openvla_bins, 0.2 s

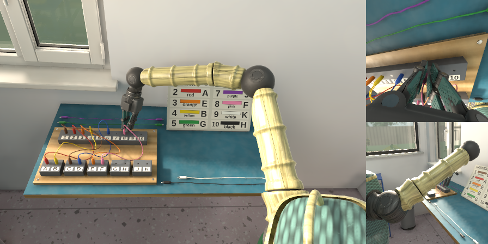R -248 19 1187, -25 87 42, 90 37 -23, 11. Base. Camera 931, 10 -72 -69

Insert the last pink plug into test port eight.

128 130 130 128 128 128 0 128 128 128
